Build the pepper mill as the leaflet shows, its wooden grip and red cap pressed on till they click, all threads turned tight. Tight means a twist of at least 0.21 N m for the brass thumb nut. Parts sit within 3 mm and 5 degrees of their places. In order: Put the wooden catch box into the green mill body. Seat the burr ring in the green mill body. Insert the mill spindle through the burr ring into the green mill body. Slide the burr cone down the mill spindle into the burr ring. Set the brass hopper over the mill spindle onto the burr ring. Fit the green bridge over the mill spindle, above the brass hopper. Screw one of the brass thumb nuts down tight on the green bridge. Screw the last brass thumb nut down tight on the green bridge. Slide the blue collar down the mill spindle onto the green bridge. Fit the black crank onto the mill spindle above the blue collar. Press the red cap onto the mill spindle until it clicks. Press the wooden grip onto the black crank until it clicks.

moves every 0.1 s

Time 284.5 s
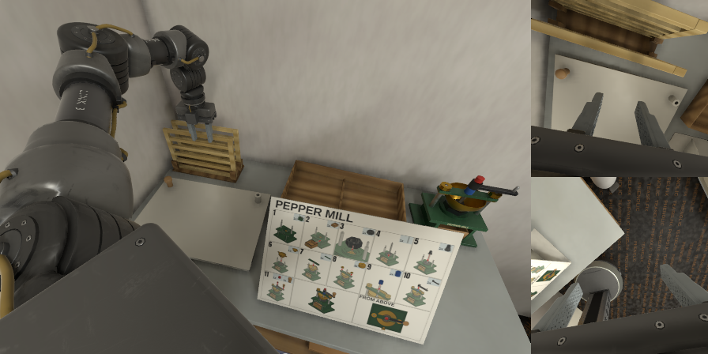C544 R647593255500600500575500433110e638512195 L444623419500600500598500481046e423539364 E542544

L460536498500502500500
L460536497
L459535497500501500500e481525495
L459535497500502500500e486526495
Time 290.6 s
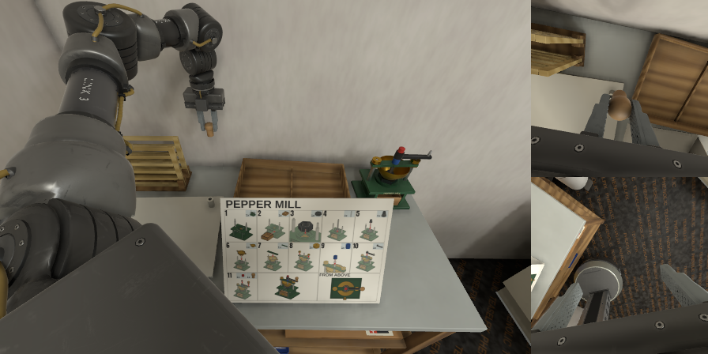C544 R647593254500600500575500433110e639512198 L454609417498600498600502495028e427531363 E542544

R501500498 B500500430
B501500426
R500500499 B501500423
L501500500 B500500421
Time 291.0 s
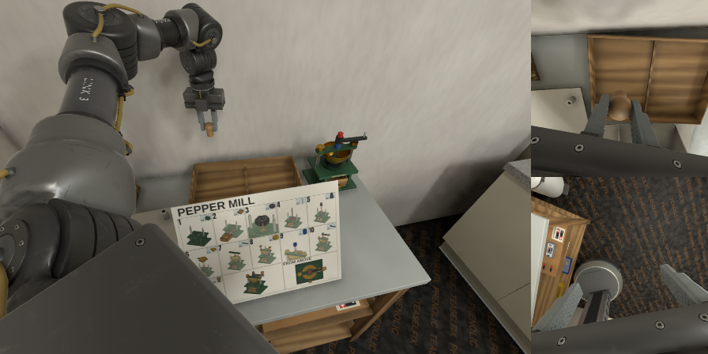C544 R647594254500600500575500433110e639512199 L454609417498600498600502495028e426531362 E542544

L501500500500501500500 B500500419
B500500417
B500500417
B500500418
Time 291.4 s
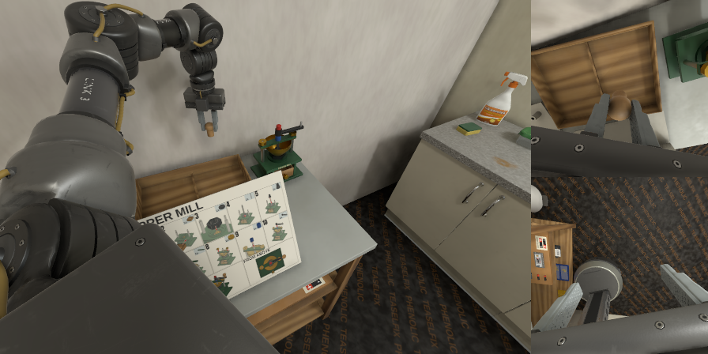C544 R647594254500600500575500433110e638513194 L455610418498600498600502494028e431532364 E542544

B501500419
B501500422
B500500424
B500500427
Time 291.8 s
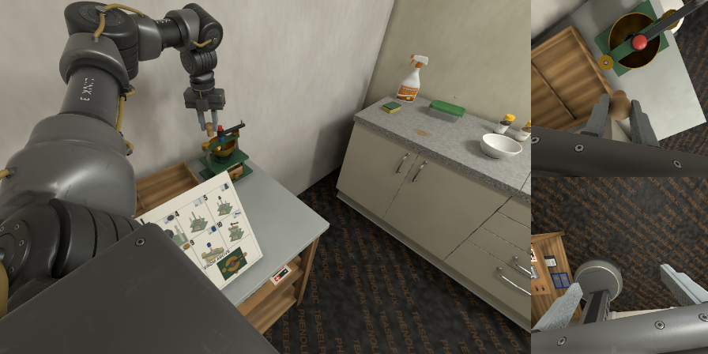C544 R647594254500600500575500433110e638512198 L454610418498600498600502494028e426532363 E542544

B500500432
B500500437
L499500500 B500500443
L498500500 B500500449
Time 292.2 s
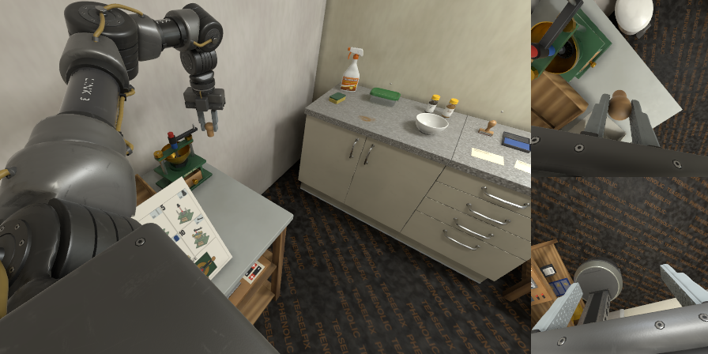C544 R647594254500600500575500433110e638513198 L454609418498600498600502494028e427532363 E542544

B500500455
R499500501 B501500463
B501500470
L499500500500499500500 B500500477
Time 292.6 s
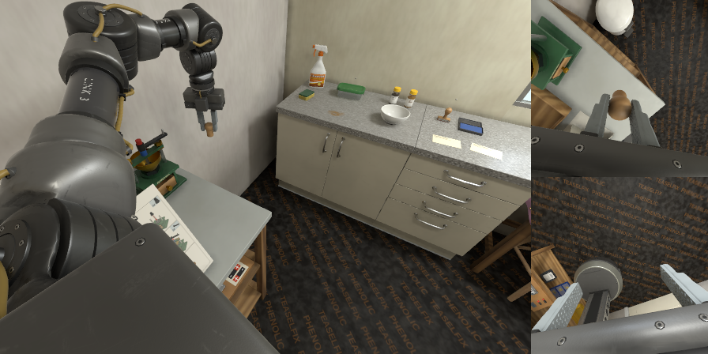C544 R647594254500600500575500433110e638513196 L454609418498600498600502494028e429532364 E542544

B500500485
R499499501 L497500499 B500500493
B505500504
B516501518
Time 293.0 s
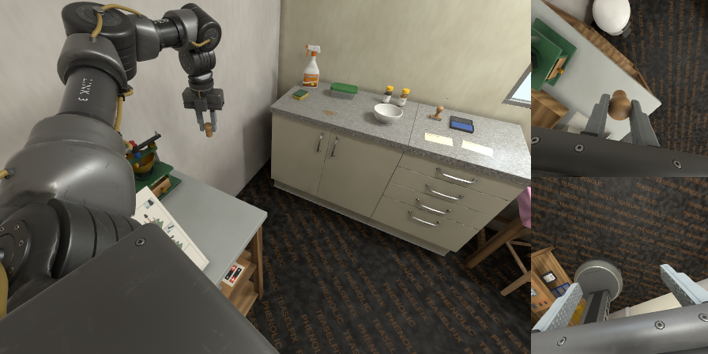C544 R647594255500600500575500433110e638513196 L454609418498600499600502495028e430532365 E542544

B529501534
R502502506 L501503505 B542502546
B551503556
L501503504 B557503564
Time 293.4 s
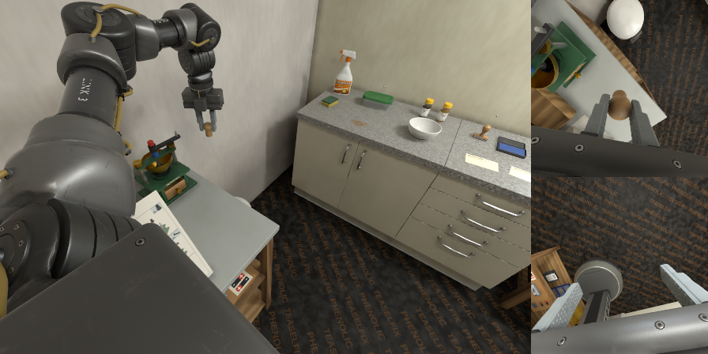C544 R647594255500600500575500433110e638513196 L453609418498600499600502495028e429532365 E542544

R499500502 B559504566
B557503564
B552503559
B543502549
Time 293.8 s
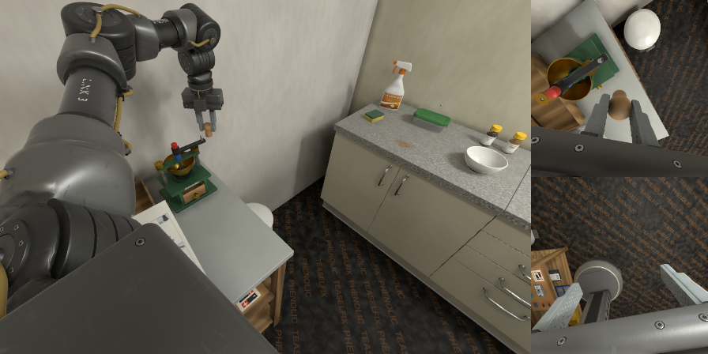C544 R647594255500600500575500433110e638512195 L453610417498600498600502495028e429532364 E542544

B532502537
L499497496 B519501522
R498498494 L499497496
L501496496
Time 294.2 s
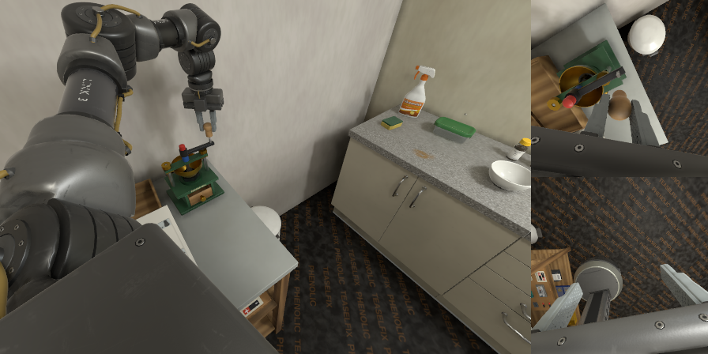C544 R647594255500600499575500433110e638512194 L453610417498600498600502495028e429532363 E542544

R499498494
hold
hold
hold
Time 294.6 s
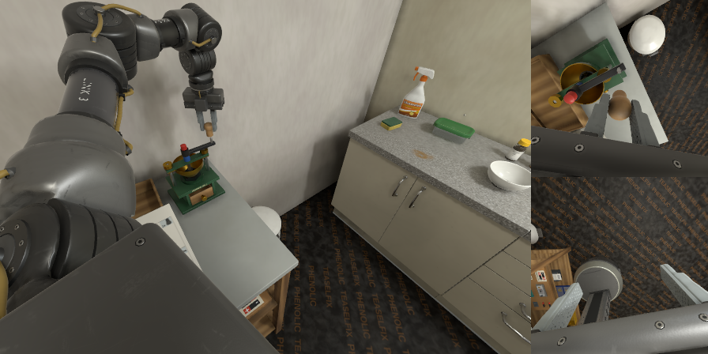C544 R647594255500600500575500433110e638512195 L454609417498600498600502495028e430532364 E542544

hold
L499499498
hold
hold
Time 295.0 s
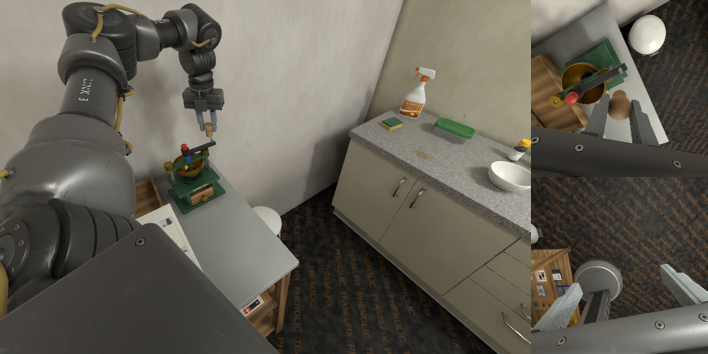C544 R647594255500600500575500433110e638513196 L454609418498600499600502495028e430532365 E542544

L498503512500498501500
L496507522499496501500
L497513519499496501500
L499516511
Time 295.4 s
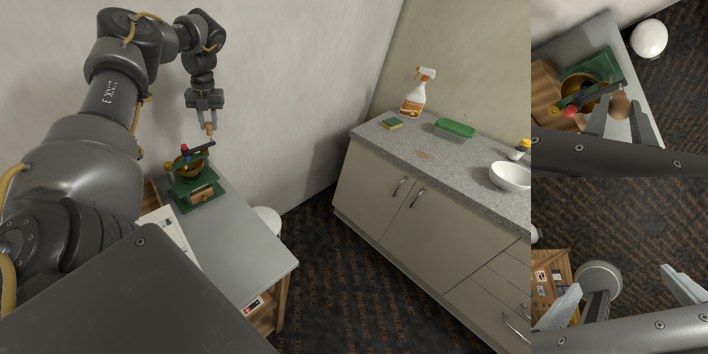C544 R647594255500600500575500433110e638512195 L452613423497600497600503499028e439534367 E542544

L499510505
hold
L499500499
hold
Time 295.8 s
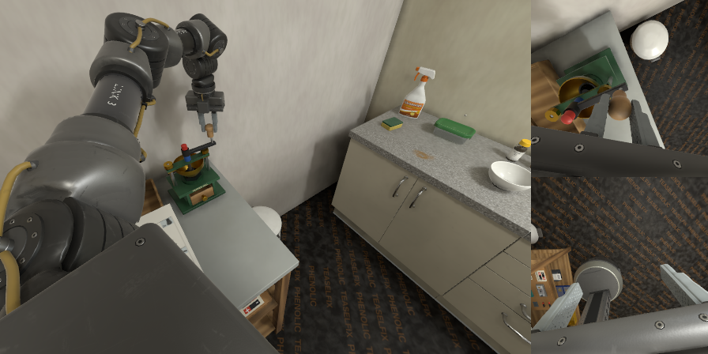C544 R647593255500600500575500433110e638513195 L452615425497600498600503500028e441536368 E542544

L501500500
L502500500
L502501500
L501502500
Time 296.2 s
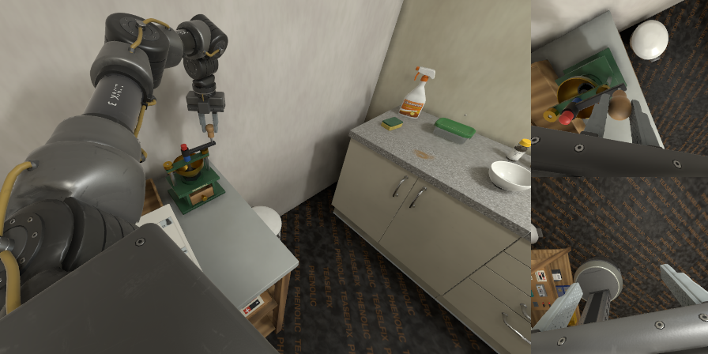C544 R647594255500600500575500433110e638512195 L453616425497600497600503500028e441536368 E542544

L500503500
L500505499
L500506499
L499507500
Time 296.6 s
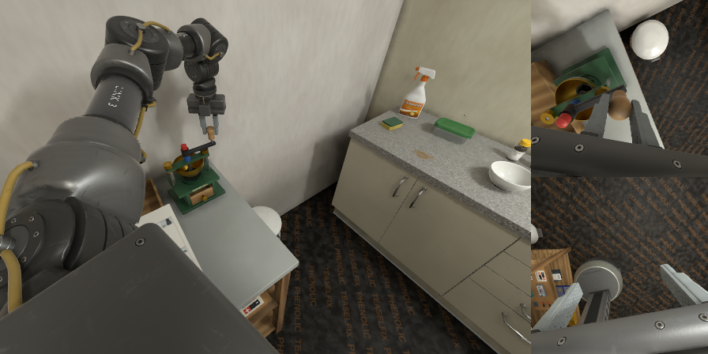C544 R647594255500600500575500433110e638513195 L453618425497600497600503499028e440538368 E542544

L499507500
hold
L500501500
hold
hold
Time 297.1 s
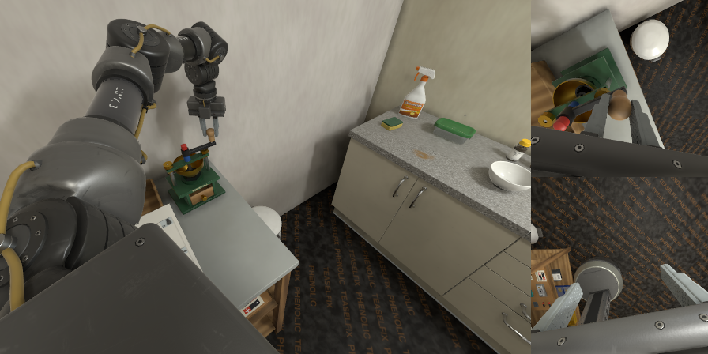C544 R647594255500600500575500433110e638513195 L453620425497600497600503499028e440539368 E542544

L500503499
L500507499
L500508500
L500507500499500501500
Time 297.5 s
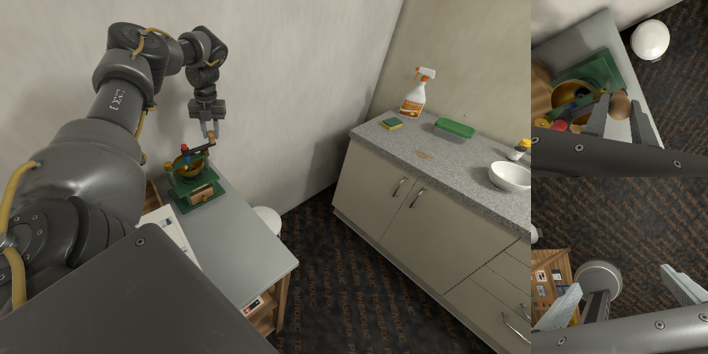C544 R647594255500600500575500433110e638513195 L453622425497600498600503500028e440540368 E542544

L500507500499500502500
L500508500499499502500
L500509500
L499511501499500501500
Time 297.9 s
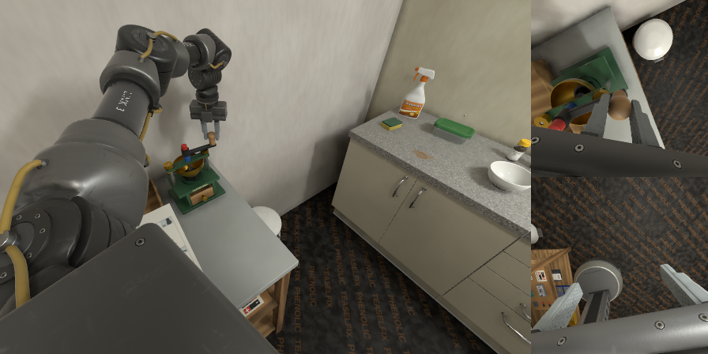C544 R647594255500600500575500433110e638513196 L453623425494600497600506500028e442541370 E542544

hold
L499509501499500500500
L499506501499500499500
L498502501500500498500
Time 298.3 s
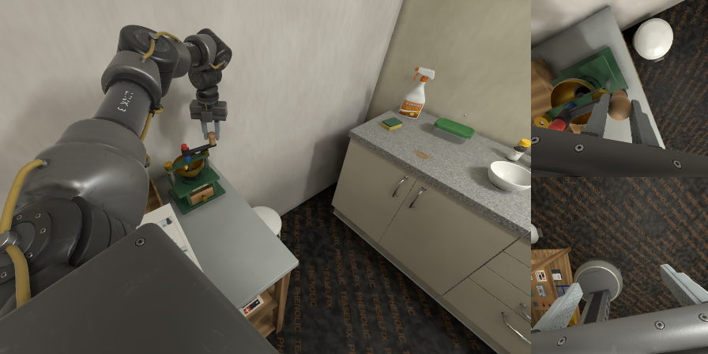C544 R647594255500600500575500433110e638513196 L453623425495600496600505500028e443541370 E542544

L498499501501500498500
L499497500502500497500
L499494499504500495500
L499492499505500494500
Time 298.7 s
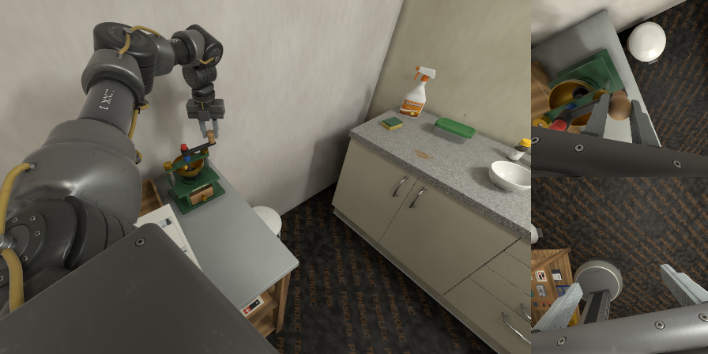C544 R647594255500600500575500433110e638512195 L452621424500600501600500500028e435539367 E542544

L499494499503500495500
hold
hold
hold
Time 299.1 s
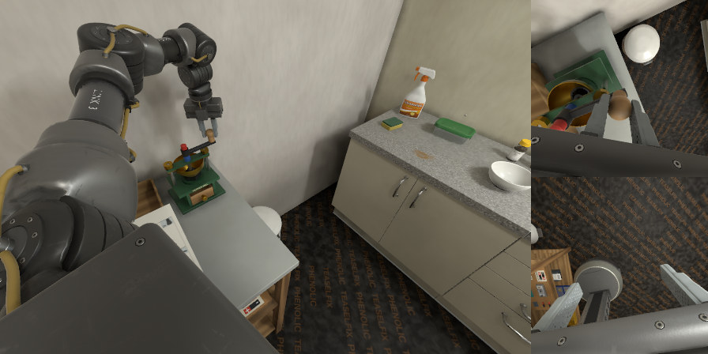C544 R647593255500600500575500433110e638512195 L452620424503600503600497500028e430539366 E542544

hold
hold
L500502501498500503500
L501506502496500506500
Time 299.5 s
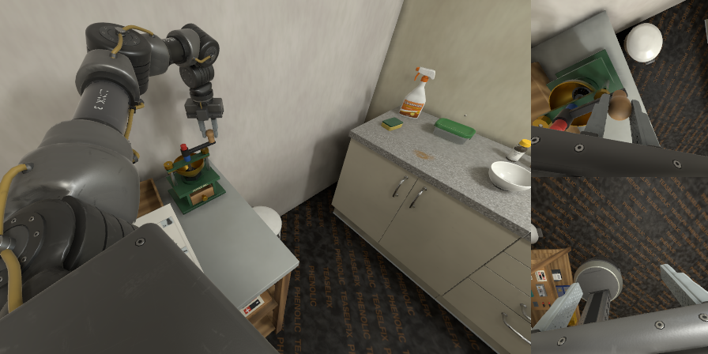C544 R647593255500600500575500433110e639513195 L453621425501600500600499500028e433539367 E542544

L502506502496500505500
L501503500498500503516
L500501500
hold
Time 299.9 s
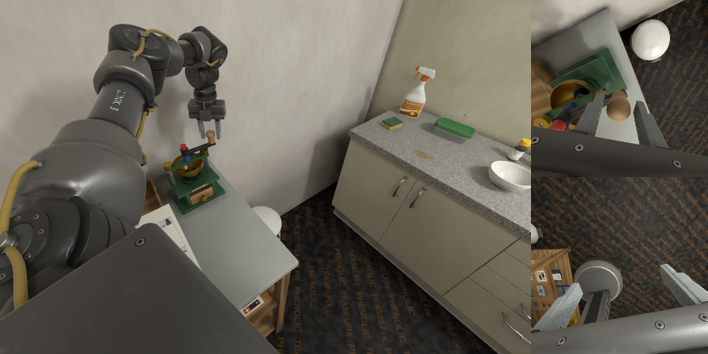C544 R647594255500600500575500433110e638513195 L452622425497600497600503500044e440541369 E542544

L499500500500500500500
hold
hold
hold
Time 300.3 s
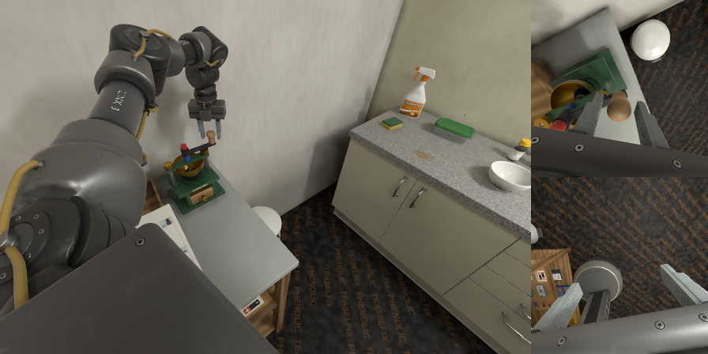C544 R647594255500600500575500433110e638512195 L452622425497600497600504500044e440541369 E542544

hold
hold
hold
L500487500
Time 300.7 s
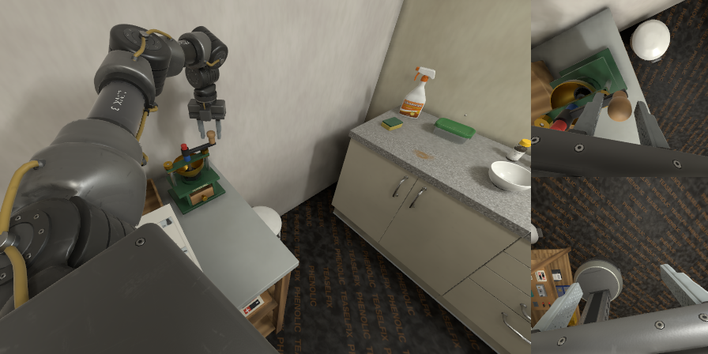C544 R647594255500600500575500433110e638512195 L452622425497600497600503500044e441541369 E542544

L500473499
L501466496e500478496
L500465492e497475495
L499467485e485473491
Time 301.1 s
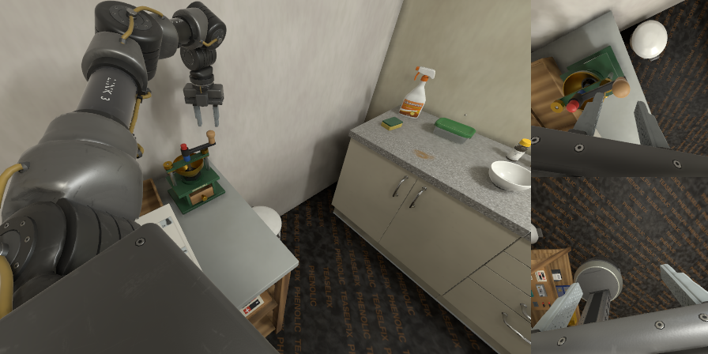C544 R647594255500600500575500433110e638513195 L453607423497600498600503500044e439532367 E542544

L498473479e475473487
L498479477e475477487
L498484480e481483489
L499492488
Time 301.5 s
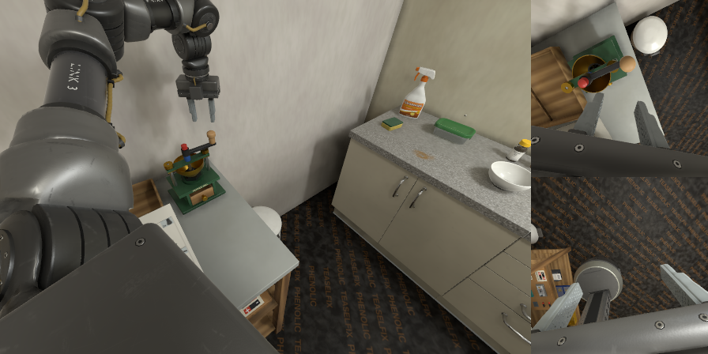C544 R647593255500600500575500433110e638512195 L452599414497600498600503500044e430522362 E542544

L500498496
hold
hold
L500500500
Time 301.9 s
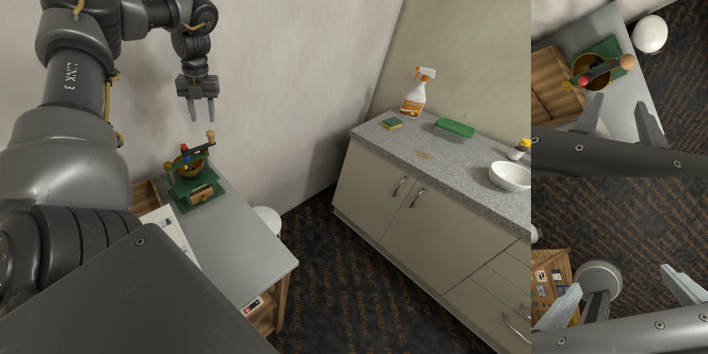C544 R647593255500600500575500433110e638512195 L452599414497600497600503500044e428522361 E542544

hold
hold
hold
hold
hold
